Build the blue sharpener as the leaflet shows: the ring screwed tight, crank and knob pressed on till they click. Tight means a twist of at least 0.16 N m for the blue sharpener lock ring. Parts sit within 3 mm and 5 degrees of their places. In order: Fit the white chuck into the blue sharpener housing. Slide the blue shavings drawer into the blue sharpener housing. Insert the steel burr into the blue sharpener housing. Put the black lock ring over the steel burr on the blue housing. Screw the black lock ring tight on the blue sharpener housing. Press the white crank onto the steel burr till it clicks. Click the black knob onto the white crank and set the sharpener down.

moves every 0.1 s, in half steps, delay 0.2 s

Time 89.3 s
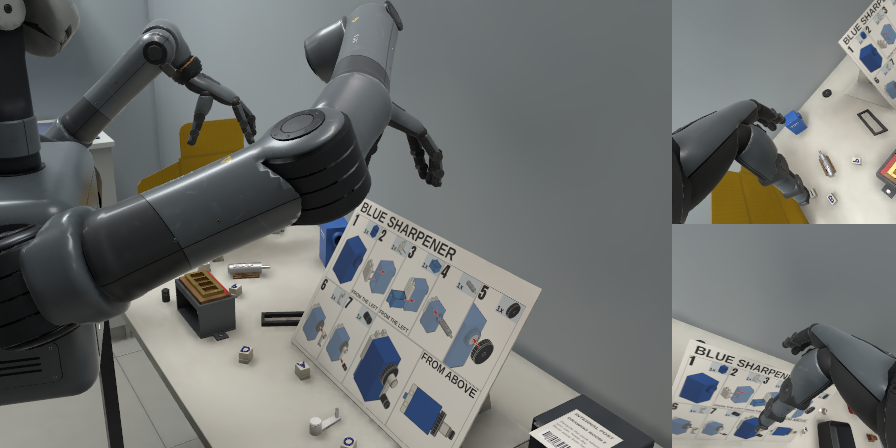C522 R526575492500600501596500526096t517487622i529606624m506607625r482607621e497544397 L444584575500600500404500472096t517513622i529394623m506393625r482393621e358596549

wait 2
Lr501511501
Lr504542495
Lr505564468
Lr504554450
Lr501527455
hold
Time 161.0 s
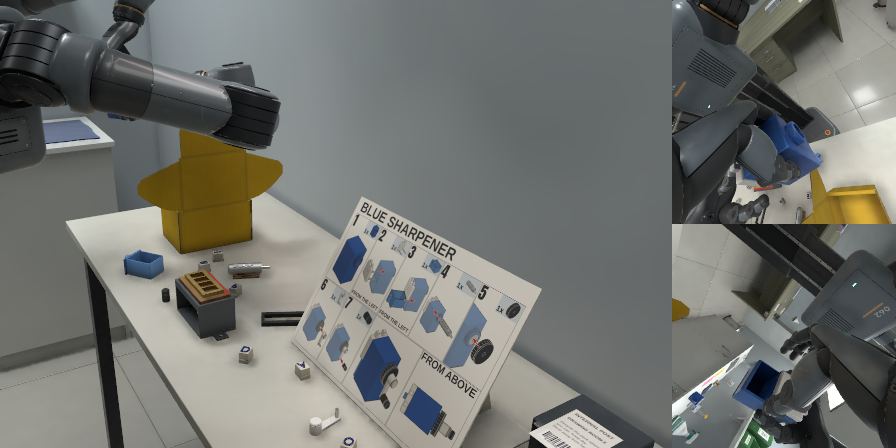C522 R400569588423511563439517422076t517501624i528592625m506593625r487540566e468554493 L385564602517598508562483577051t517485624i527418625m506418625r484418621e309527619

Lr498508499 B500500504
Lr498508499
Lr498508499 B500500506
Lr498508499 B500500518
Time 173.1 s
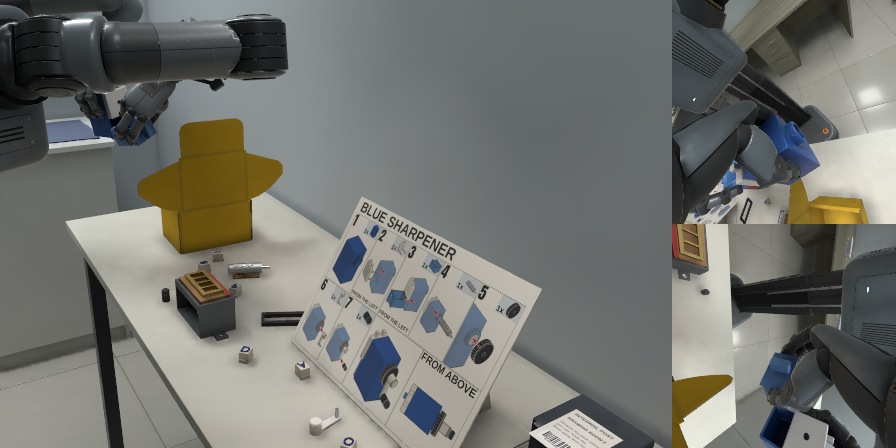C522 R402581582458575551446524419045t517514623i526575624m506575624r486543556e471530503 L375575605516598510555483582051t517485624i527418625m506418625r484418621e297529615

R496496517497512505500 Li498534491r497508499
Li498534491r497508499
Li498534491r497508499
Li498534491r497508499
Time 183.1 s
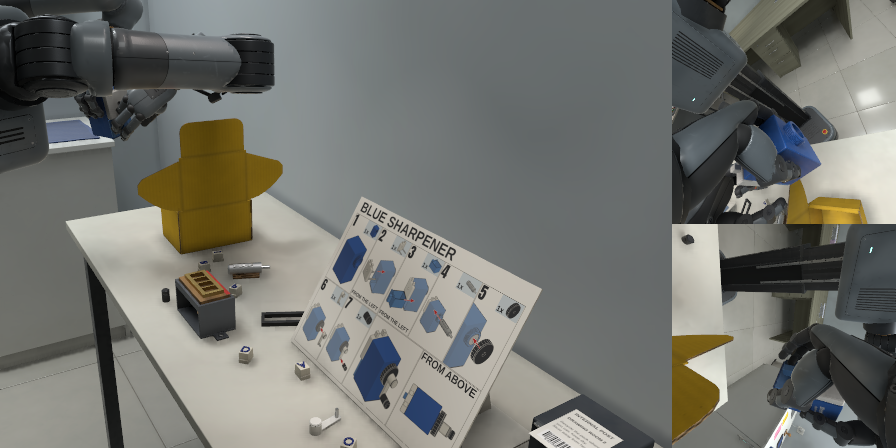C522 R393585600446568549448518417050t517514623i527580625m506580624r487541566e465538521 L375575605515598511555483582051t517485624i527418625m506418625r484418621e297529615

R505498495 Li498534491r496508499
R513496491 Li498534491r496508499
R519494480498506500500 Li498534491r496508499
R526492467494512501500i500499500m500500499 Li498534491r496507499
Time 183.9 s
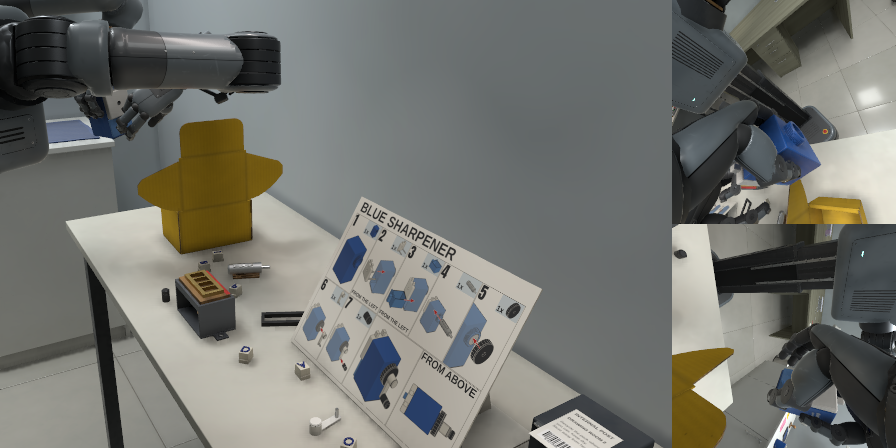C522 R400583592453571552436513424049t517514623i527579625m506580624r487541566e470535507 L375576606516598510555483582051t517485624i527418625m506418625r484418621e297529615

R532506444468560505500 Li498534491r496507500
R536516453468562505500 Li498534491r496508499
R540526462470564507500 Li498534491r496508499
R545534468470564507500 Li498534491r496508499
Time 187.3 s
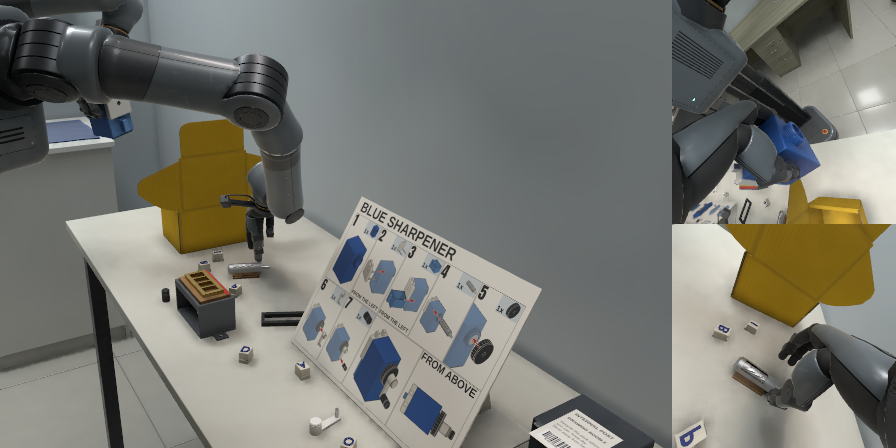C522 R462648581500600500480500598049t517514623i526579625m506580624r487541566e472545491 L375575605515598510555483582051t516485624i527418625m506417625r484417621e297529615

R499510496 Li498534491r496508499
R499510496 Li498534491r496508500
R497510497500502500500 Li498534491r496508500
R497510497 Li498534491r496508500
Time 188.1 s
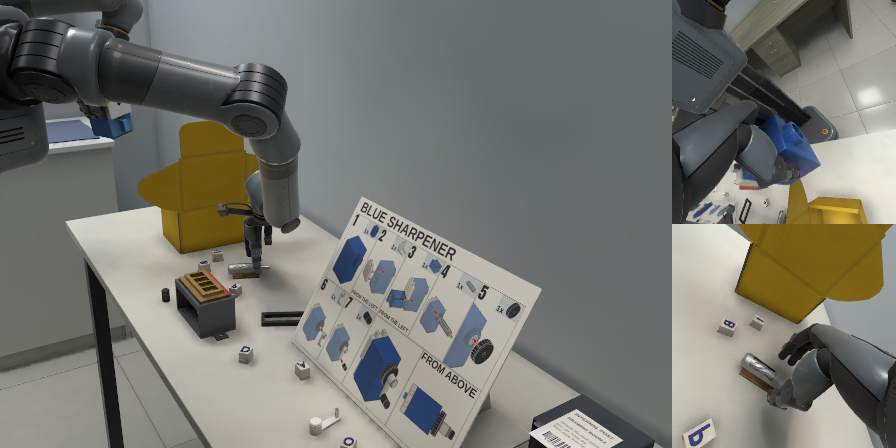C522 R461653580500600500480500598049t517514623i526579625m506580624r487541566e471548491 L375575605515598510555483582051t517485624i527418625m506418625r484417621e297529615

R498510500 Li498534491r496508499
R500510500 Li498534491r496508499
R500510498 Li498534491r496508499
R500510498 Li498534491r496508499
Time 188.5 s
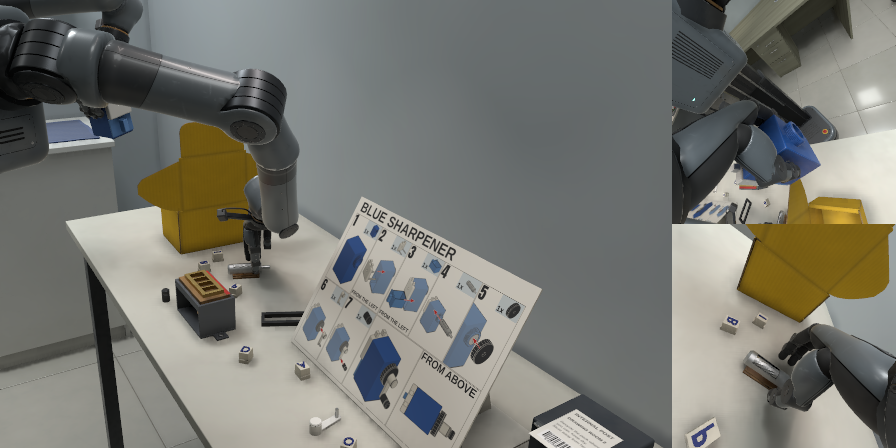C522 R460656580500600500480500598049t517514623i526579625m506580624r487541566e471551491 L375575605515598510555483582051t517485624i527418625m506418625r484417621e297529615

R500512500 Li498534491r496508499
R498512500 Lt508445475i498534491r496508500
R498510500 Li498534491r496508500
R500510500 Li498534491r496508500
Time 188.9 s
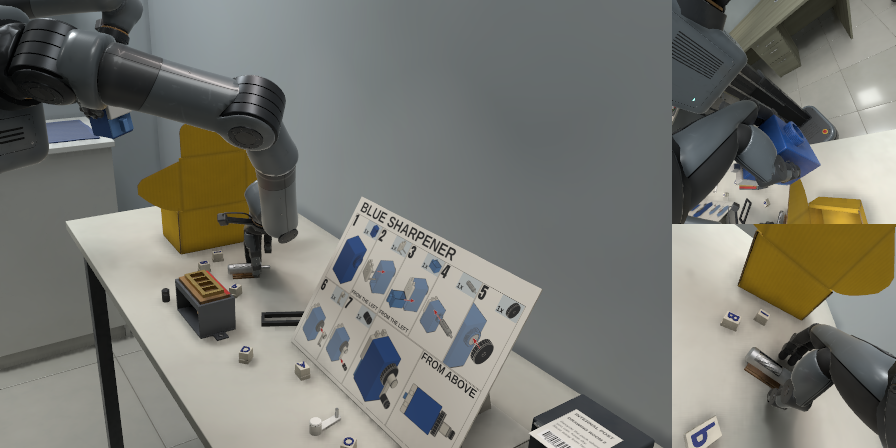C522 R460658580500600500480500598049t517514623i526579625m506580624r487541566e470553491 L375575605515598510555483582051t517485624i527418625m506418625r484417621e297529615

R500510500 Li498534491r496508499
R500510500 Li498534491r496508499
R500500498i500501500 Li498534491r496508499
Li498534491r496507499
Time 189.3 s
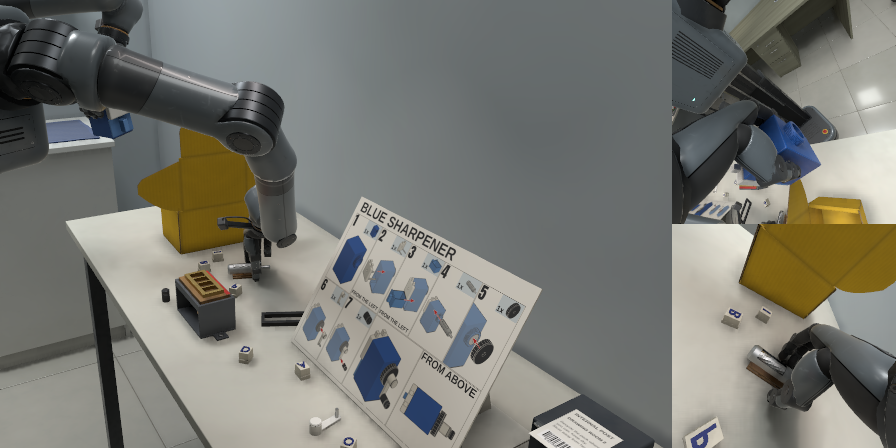C522 R460660580500600500480500598049t517514623i526578624m506580624r487541566e470555491 L375575605516598510555483582051t517485624i527418625m506418625r484418621e297529615

Li498534491r496507499
Li498534491r496507499
Li498534491r496507499
Li498534491r496507500
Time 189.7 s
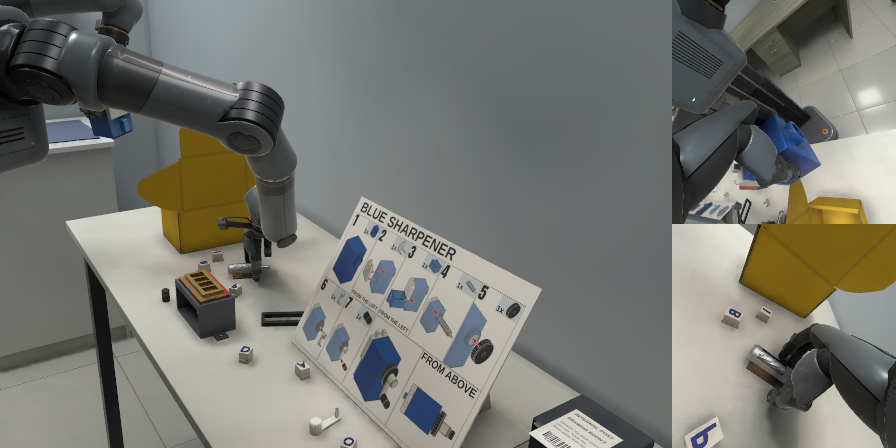C522 R461660580500600500480500598050t517514623i526579624m506580624r487541566e470554491 L375576605515598510555483582051t517485624i527418625m506418625r484418621e297529615

R498496500 Li498534491r496507500
R500486500 Li498534491r496507500
R500484500t500505500i500495500m500496500 Li498534491r496508499
R500490498 Li498534491r496508499
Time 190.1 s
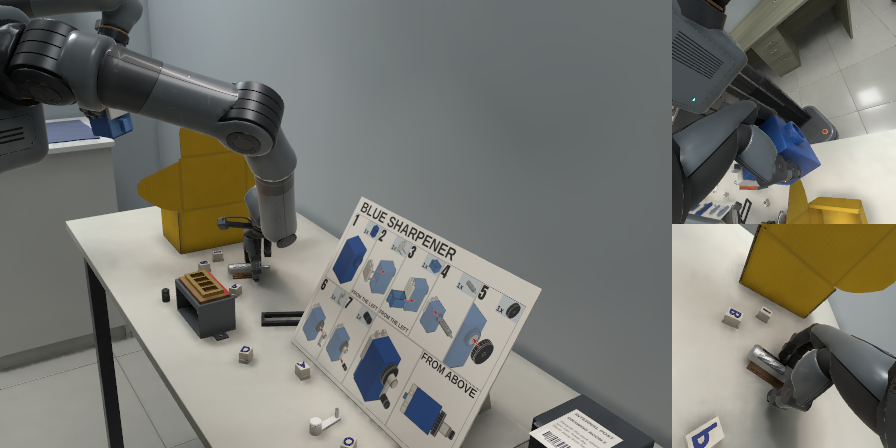C522 R460659580500600500480500598050t517514623i527579624m506580624r487541566e470553491 L375575605515598510555483582051t517485624i527418625m506418625r484417621e297529615

Rt500505500m500496500 Li498534491r496508499
Rt500504500i500496500m500496500 Li498534491r496507499
Rt500504500i500496500m500496500 Li498534491r496507499
Ri500496500m500496500 Li498534491r496507499
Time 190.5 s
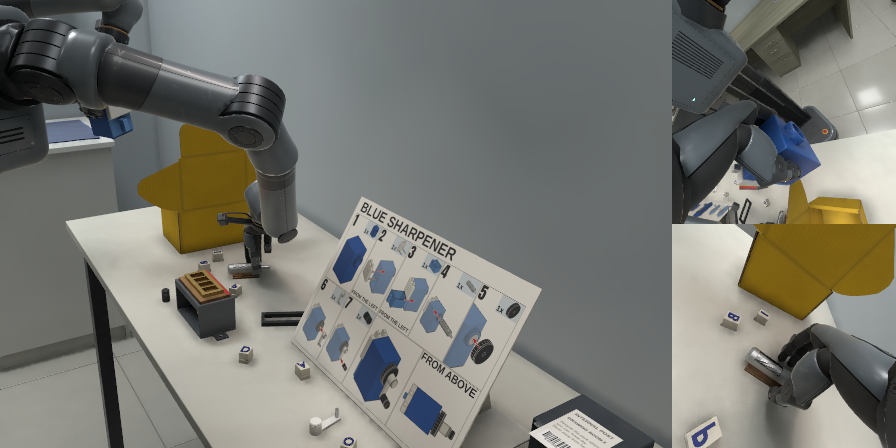C522 R460657580500600500480500598041t517518623i526575624m506576624r487541566e471552491 L375575605515598510555483582051t517485624i527418625m506418625r484418621e297529615

Rt500504500i500496500m500496500 Li498534491r496507500
Rt500504500i500496500m500496500 Li498534491r496507500
Rt500504500i500496500m500496500 Li498534491r496507500
Rt500504500i500496500m500496500 Li498534491r496508499
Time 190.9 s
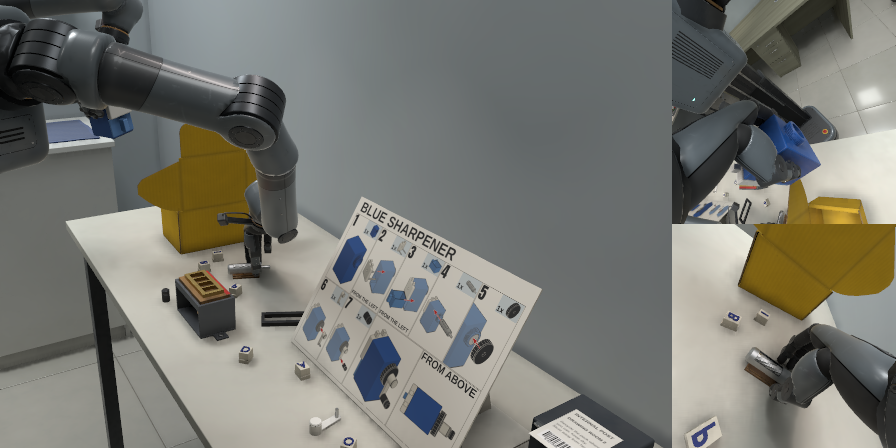C522 R460657580500600500480500598032t517522623i526570624m506571624r487541566e471552491 L375575605515598510555483582051t517485624i527418625m506418625r484417621e297529615

Rt500504500i500496500m500496500 Li498534491r496508499
Rt500504500i500496500m500496500 Li498534491r496508499
Rt500504500i500495500m500496500 Li498534491r496507499
Rt500499500i500501500m500496500 Li498534491r496507499
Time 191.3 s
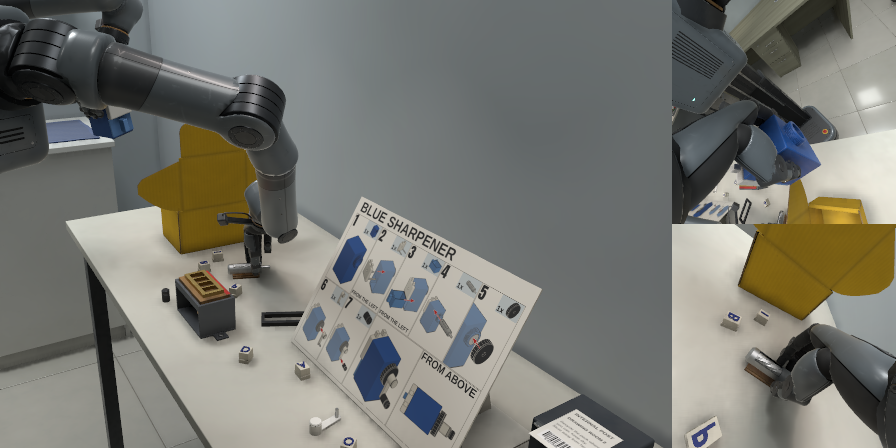C522 R460657580500600500480500598023t517527624i525566625m506566624r487541566e471552491 L375575605515598510555483582051t517485624i527418625m506418625r484418621e297529615

Rt500504499i500498499m500499499 Li498534491r496507499
Rt501516496i499493498m500495498r500500498 Li498534491r496507500
Rt503526491i499487496m500491496r500500497 Li498534491r496507500
Rt503528490i499486496m500488495 Li498534491r496507500
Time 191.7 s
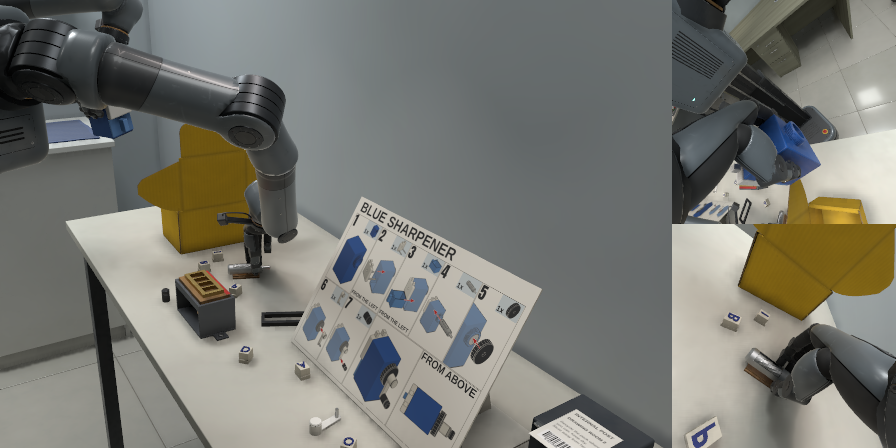C522 R460657580500600500480500598020t517528624i525564624m506564624r487541566e471552491 L375575605515598510555483582051t517485624i527418625m506418625r484418621e297529615

Rt503527490i499485495m500487495r500500497 Li498534491m500520494r496508499
Rr500500497 Lt507445475i498534491r496508499
Li498534491r496508499
Rt504527490r500500497 Li498534491r496507499
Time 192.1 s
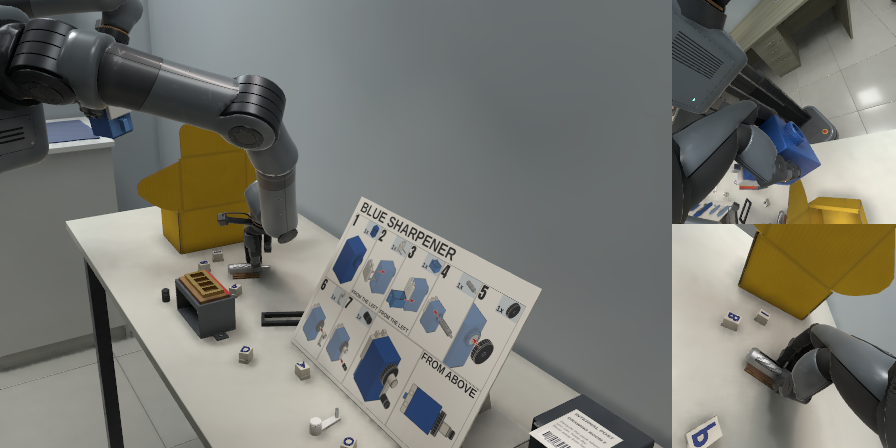C522 R460657580500600500480500598018t516530623i525564625m506564624r487541562e471552491 L375575605515598510555483582051t517485624i527418625m506418625r484418621e297529615

Li498534491r496507499
R500496500 L500498498500494500500i498534491r496507499
R500486500r500501497 L500498498502484499500i498534491r496507500
R498470500502500499500 L499498498505468497500i498534491r496507500
R492452500505500497500 L499498496507446496500i498534491r496507500
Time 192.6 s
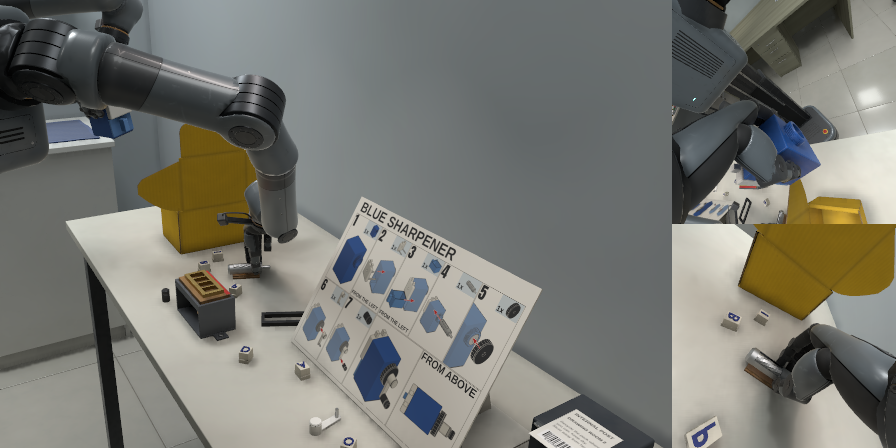C522 R461657580500600500480500598018t516530623i525564625m506564624r487541559e471551491 L375576605515598511552483584051t517485624i527418625m506418625r484418621e297529615

R484438498509496496500 L499496494511430497500i498534491r496507499
R471426499516494492500 L499496494513418499500i498534491r496508499e455482489
R457422498523492489500 L502496492515412499500i498534491r496508499
R445422497532490487500 L504496493514410501500i498534491r496507500
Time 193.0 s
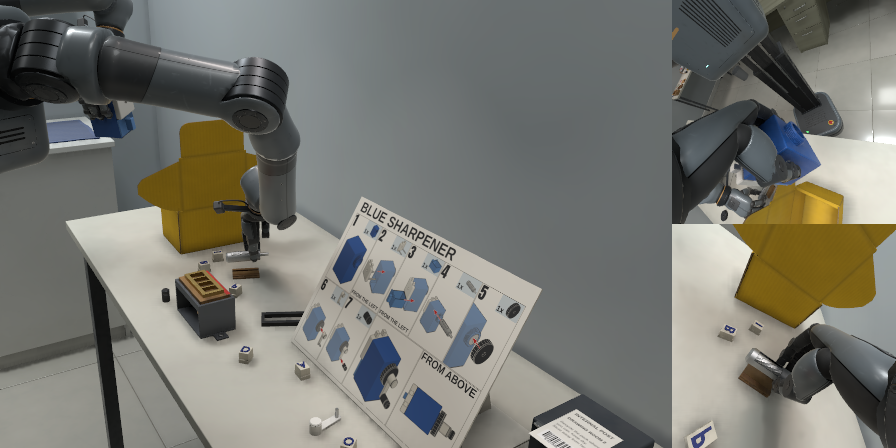C522 R458646580503600505479495598018t516530623i525564625m506564624r487542557e472542487 L375575605509597524511475596051t517485624i527418625m506418625r484418621e289527614

R439424498540490487500 L504498493514410503500i498534491r496507500
R439422498546494488500e485528424 L506498493511410505500i498534491r496507499e485478492
R439424498547500491500e486522439 L506498493511410507500i498534491r496508499e497476495
R436424499549502493500e488516456 L506498493510410511500i498534491r496508499
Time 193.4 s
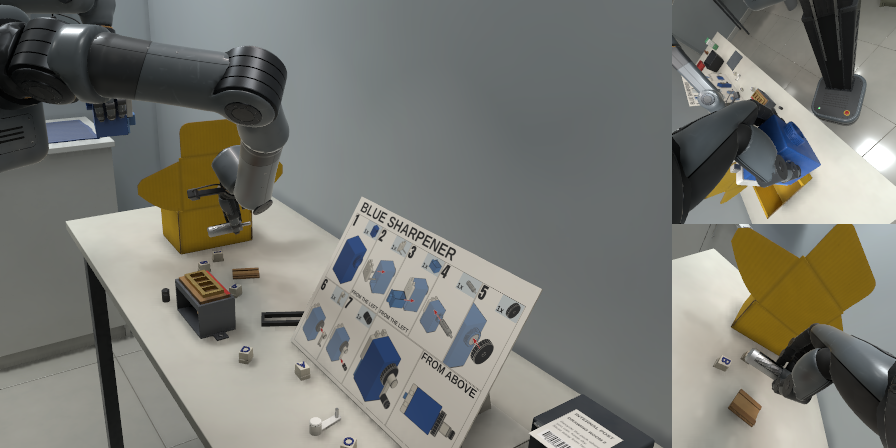C522 R446629581512594531471473592018t516530623i525564625m506564624r487542557e471542472 L375575605487593533449465579051t517485624i527418625m506418625r484417621e283522612

R434424501550506498500 L505498495507408512500t506445475i498534491r496507500
R436426501551512502500 L507498498505408512500i498534491r496507500
R436428501550518504500 L507498496503410513500i498534491r496507499
R436428501551522508500 L507498496503410513500i498534491r496508499
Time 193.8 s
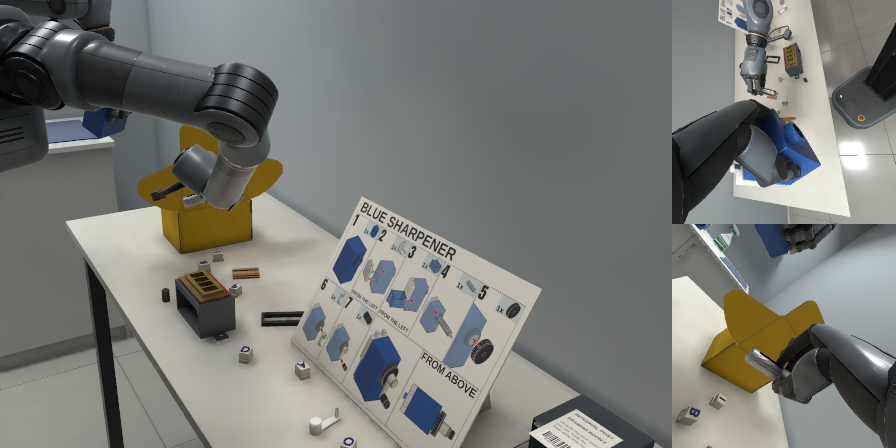C522 R433611581517576563471443577018t516530623i525564625m506564624r487542557e468546465 L376575603460589520414456527051t517485624i527418625m506418625r484417621e287519612

R438430501549526510500 L507496496501410515500i498534491r496508499
R440432502546530513500 L507498498497410514500i498534491r496508500e528486503
R440434502544532515500e454616536 L507498498495414511500t508445475i498534491r496508500
R440434502541536518500e441622548 L505498497495420511500i498534491r496508499
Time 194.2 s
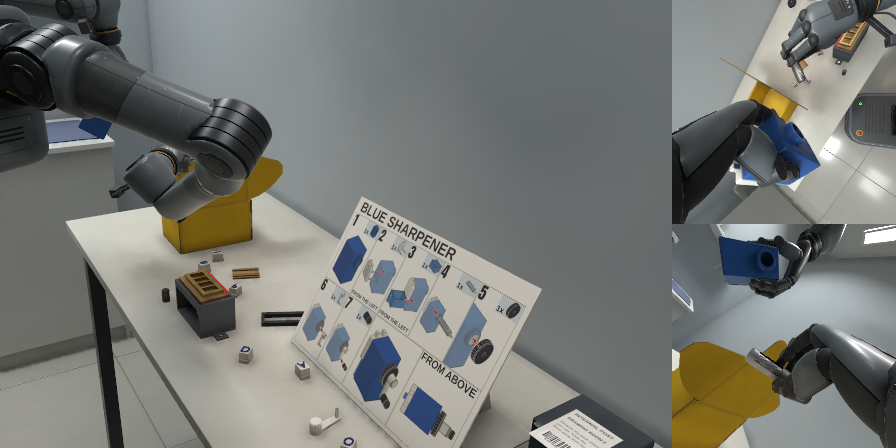C522 R419594582527550583487417554018t516530623i525564625m506564624r487542557e464565467 L377575601448584488422447468051t516485624i527418625m506417625r484417621e293517613

R446438503537536519500 L502496499496434509500i498534491r496508499
R452444505533534518500 L502498499497454505500i498534491r496508499
R460456503525528514500 L502498499498474501500i498534491r496508499
R471470501516520512500 Li498534491r496508499
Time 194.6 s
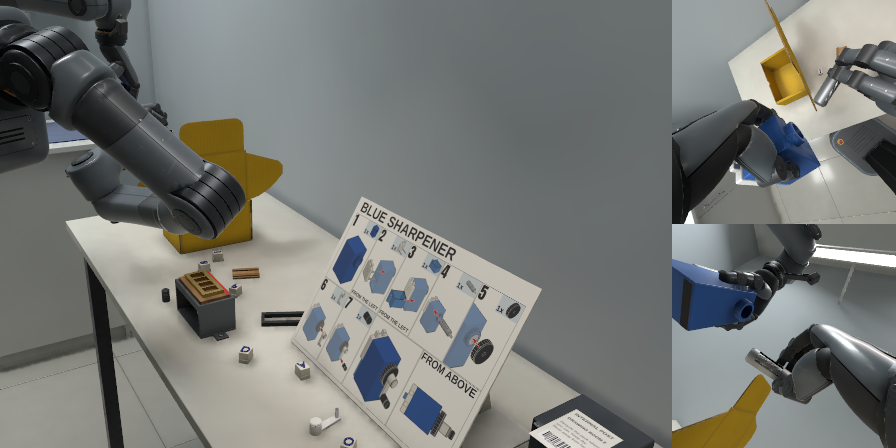C522 R407580583544529585510404528018t516530623i525564625m506564624r487542557e449589478 L378575600457580457453440435051t516485624i527418625m506417625r484417621e295516613

R484482500508512508500 L500498500502498500500i498534491r496508499
L500498498i498534491r496508500
R500498500502500500500 Li498534491r496508500
Li498534491r496508500
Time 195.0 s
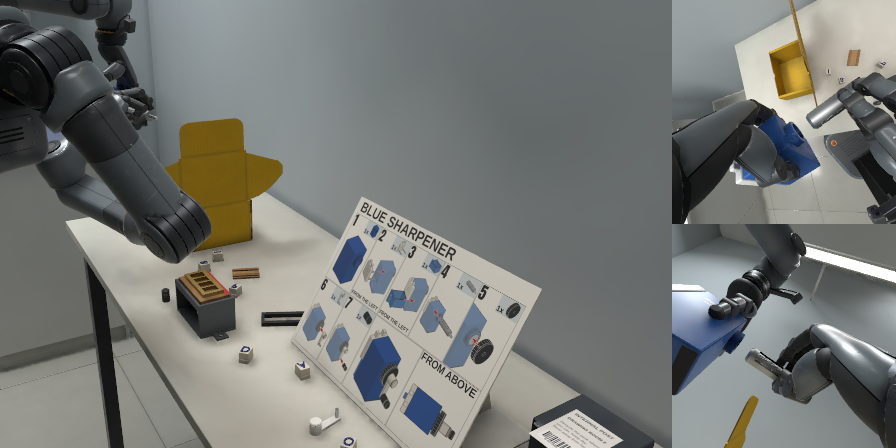C522 R402574583553524581521403515018t516530623i525564625m506564624r487542557e440597484 L378575600460579454459439432051t516485624i527418625m506417625r484417621e295516613

Rt505527490m500487494r500501499 Li498534491r496508499
R498498501 Li498534491r496508499
R493498502500498498500 Li498534491r496508499
R493498504 Lt508445475i498534491r496508499
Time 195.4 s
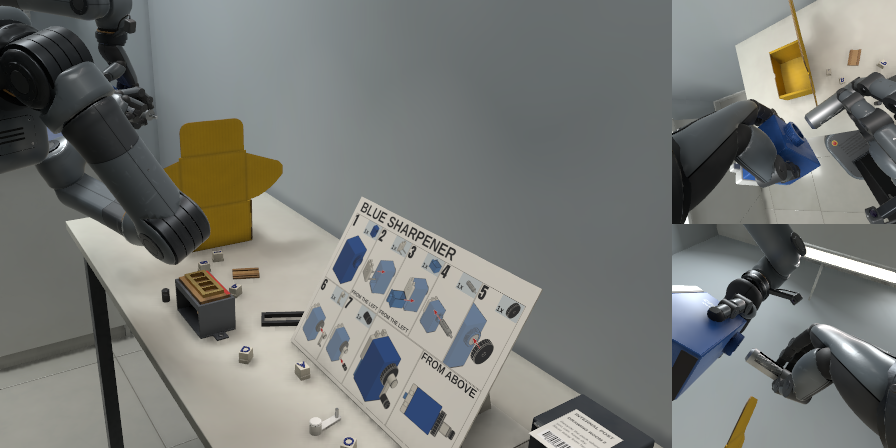C522 R402574584553524581521403515018t517530623i525564625m506564624r486542556e440597484 L378575599460579454459440432051t516485624i527418625m506417625r484417621e295516613

R492498506499498498500 Li498534491r496508499
R492498506499496498500 Li498534491r496508499
R490498506499496498500 Lt508445475i498534491r496508500
R493498504 Li498534491r496508500
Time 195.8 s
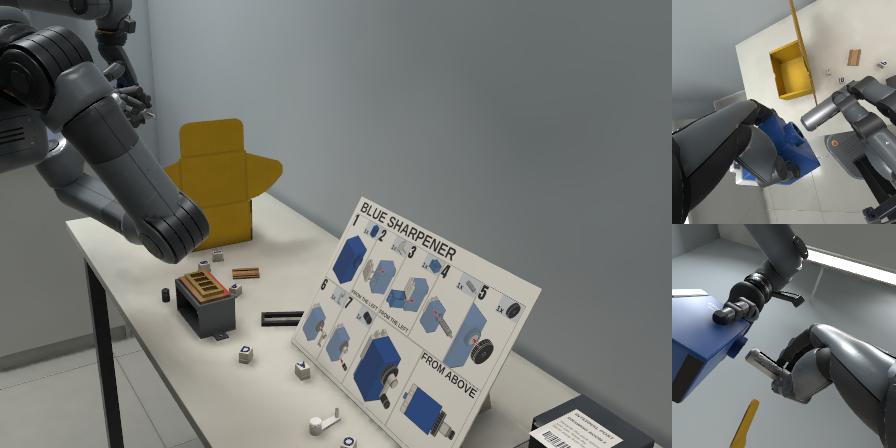C522 R401574585552523582519403515018t517529623i525564625m506563624r486543556e440597485 L378575599460579454459440432051t517485624i527418625m506418625r484417621e295516613

R493498504 Li498534491r496508500
R491498504 Li498534491r496508499
R491498504 Li498534491r496508499
R493498504 Li498534491r496508499
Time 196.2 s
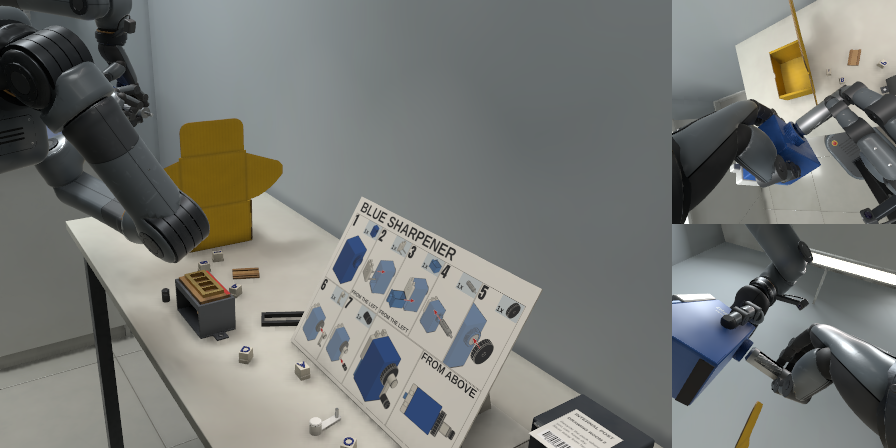C522 R399573586552523582518403516018t517529623i525564625m506563624r486543556e438598487 L378575599460579454459440432051t517485624i527418625m506418625r484417621e295516613

R491498504 Li498534491r496508499
R491498504 Li498534491r496508499
R491500504 Li498534491r496508499
R490500506 Li498534491r496508499
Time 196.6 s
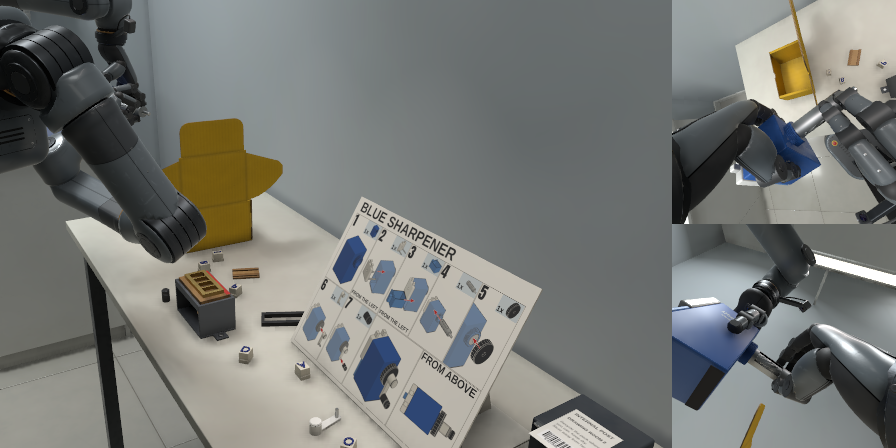C522 R397573587551523583518403516018t517529623i525564624m506563624r486543556e437599488 L378575599460579454459440432051t517485624i527418625m506418625r484417621e295516613

R490498506 Li498534491r496507499
R491498504 Li498534491r496507500
R491498504 Li498534491r496507500
R490498506 Li498534491r496508500
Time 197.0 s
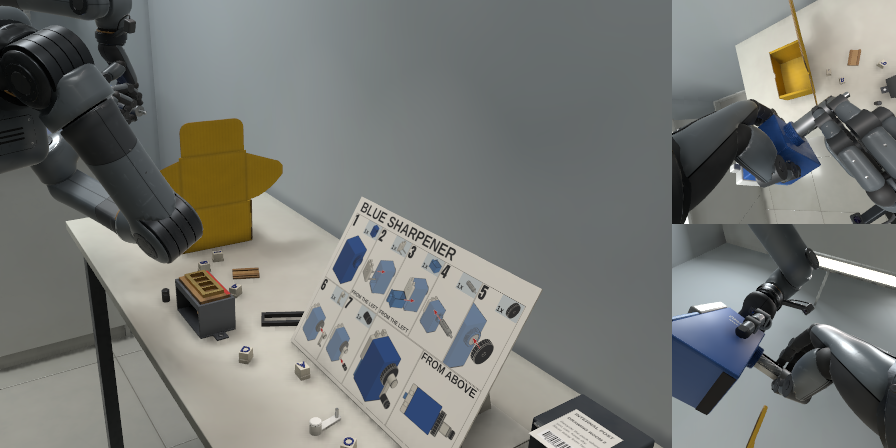C522 R395573589551523583518403516018t517529623i525564624m506563624r486543556e435600490 L378575599460579454459440432051t517485624i527418625m506418625r484417621e295516613

R490498506 Li498534491r496508499
R491498504 Li498534491r496508499
R491498504e497498512 Li498534491r496508499
R490498506e497498514 Li498534491r496508499
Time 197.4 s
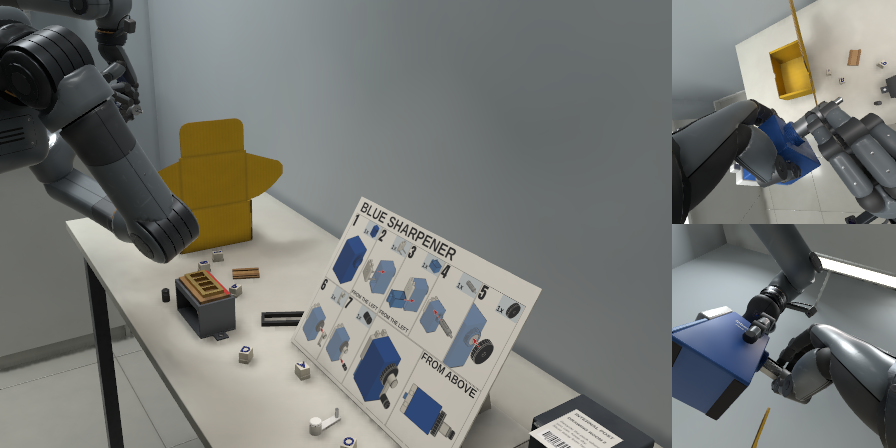C522 R393573590551523583518403516018t517529623i525564624m506563624r486543556e433600492 L378575599460579454459440432051t517485624i527418625m506418625r484417621e295516613

R492500506e493502511 Li498534491r496508499
R491500504 Li498534491r496507499
R491498504 Li498534491r496507499
R493498504 Li498534491r496507500
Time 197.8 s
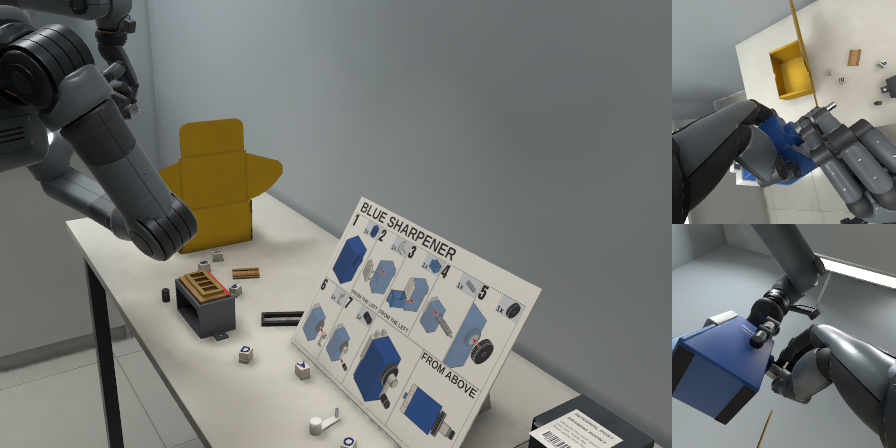C522 R391573592551523583518403516018t517529623i525564624m506563624r486543556e432601494 L378575599460579454459440432051t517485624i527418625m506418625r484418621e295516613

Li498534491r496507500
Li498534491r496507500
Li498534491r496508499
Li498534491r496508499
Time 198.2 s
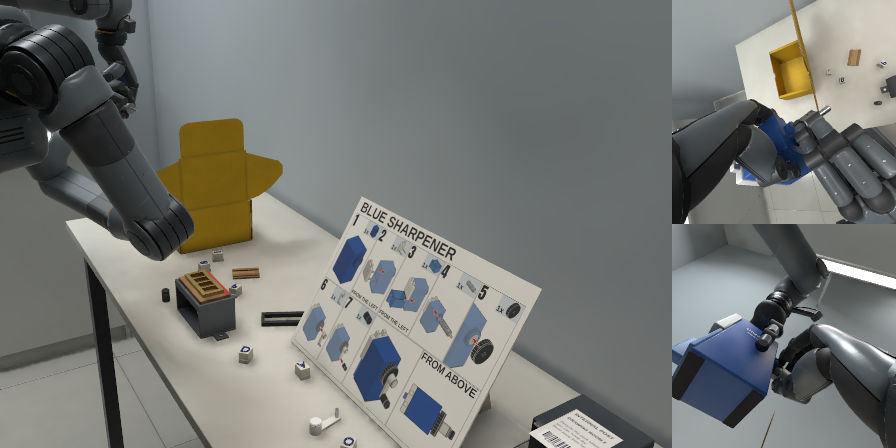C522 R390573592551523583518403516018t517529623i525564624m506563624r486543556e431601495 L378575599460579454459440432051t517485624i527418625m506418625r484417621e295516613

Li498534491r496508499
Rt504522492i499488496m500490496 Li498534491r496507499
Rt501509498i500495499m500496499 Li498534491r496507500
Rt500499500i500501500m500501500 Li498534491r496507500
Rt500499500 Li498534491r496508500
Rt500499500i500502500m500502500 Li498534491r496508499
Rt500499500i500502500m500502500 Li498534491r496508499
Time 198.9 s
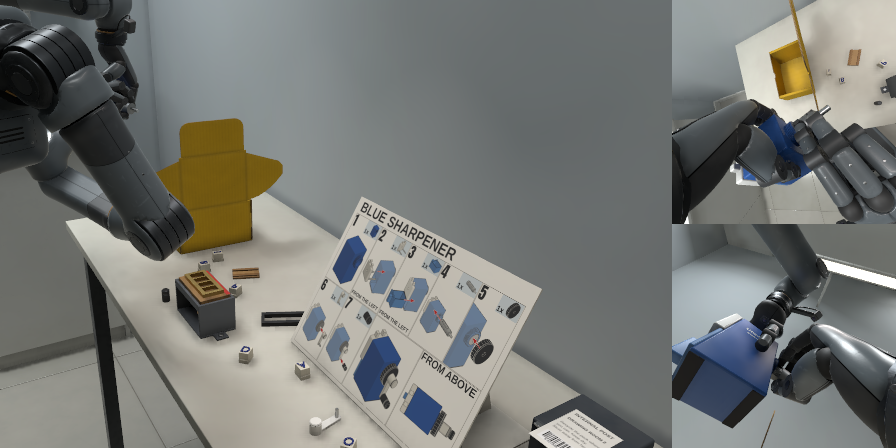C522 R390573592551523583518403516022t517527624i525565625m506565624r486543556e431601495 L378575599460579454459440432051t517485624i527418625m506418625r484417621e295516613

Rt500495500i500505500m500505500r500500501 Li498534491r496508499
Rt500494500i501505500m500506500r500499505 Li498534491r496507499
Rm500504500r500498507 Li498534491r496507499
Rt500498500m500502500r500498507 Li498534491r496507500
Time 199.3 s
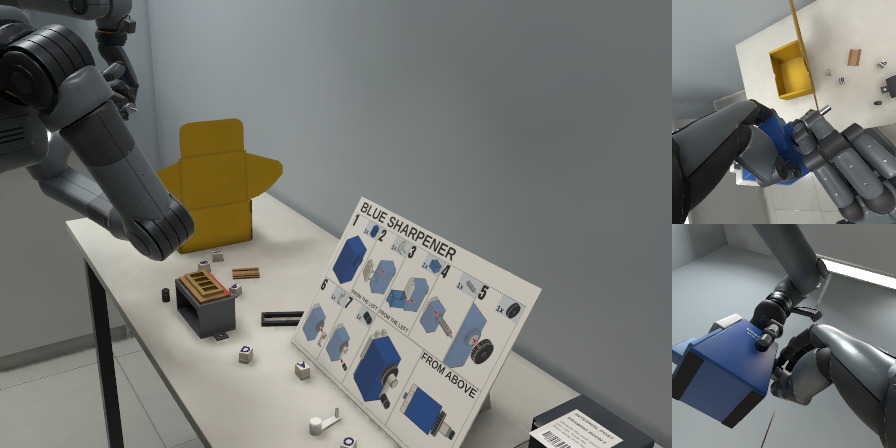C522 R390573592551523583518403516030t517523624i526569625m506569624r486543557e431601495 L378575599460579454459440432051t517485624i527418625m506418625r484418621e295516613

Ri500501500r500499505 Li498534491r496507500
R503500497t500501500r500499504 Li498534491r496507500
R508500494 Li498534491r496508499
R515500489 Li498534491r496508499
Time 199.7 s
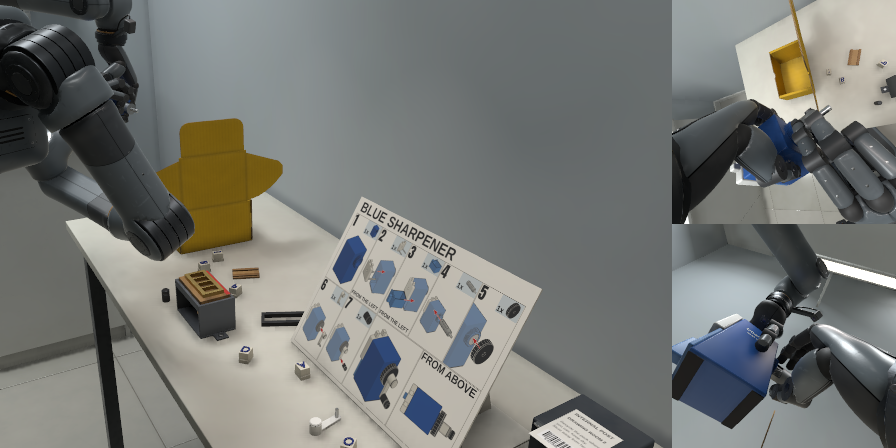C522 R390573592551523583518403516034t517521624i526571625m506571624r487540565e431601495 L378575599460579454459440432051t517485624i527418625m506418625r484417621e295516613

R520500484t500503500i500498500m500498500r500500501 Li498534491r496508499
R523502483t500506500i500495500m500496500 Li498534491r496507500
R523502483m500496500 Li498534491r496507500
R518500486t500505500i500495500m500496500 Li498534491r496507500
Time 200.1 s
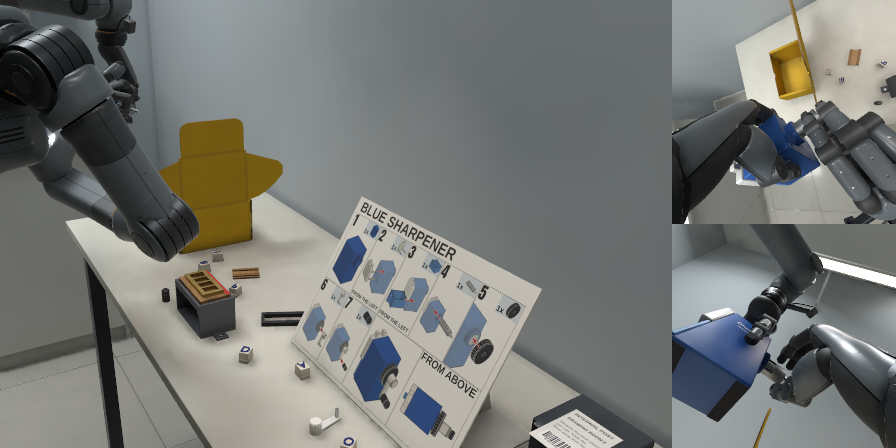C522 R394573589551523583518403516029t517524624i526570625m506570624r487540567e435599491 L378575599460579454459440432051t517485624i527418625m506418625r484418621e295516613

R513500491t500504500i500495500m500496500 Li498534491r496508499
Rt500504500m500496500 Li498534491r496508499
Rt501506498i500497499m500498499r500500499 Li498534491r496508499
R500500500t500501500i500499500m500499500r500501500 Li498534491r496507499
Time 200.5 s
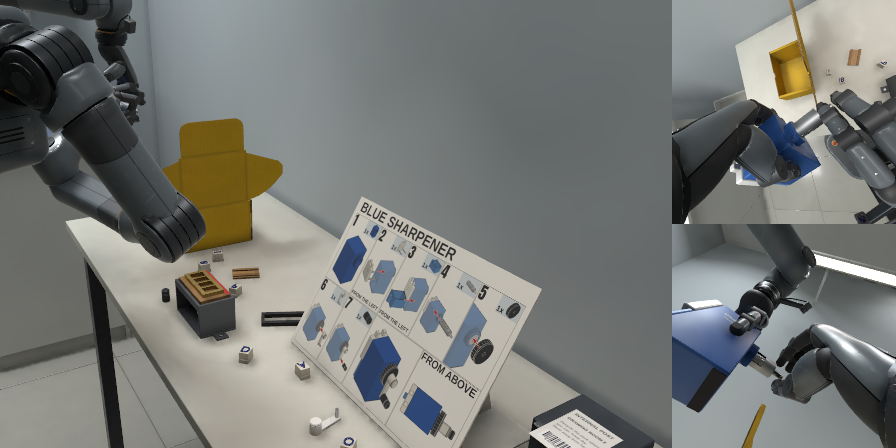C522 R397573587551523583518403516018t517530624i525563625m506565624r487540567e437598488 L378575599460579454459440432051t517485624i527418625m506418625r484418621e295516613

Rt500506498i500496499m500498499r500500499 Li498534491r496507499
Rt501514496i499492498m500493498r500500498 Li498534491r496507500
R496498501t500498500i500501500m500500501r500500501 Li498534491r496507500
R491498504t500495502m500501501r500500501 Li498534491r496507500
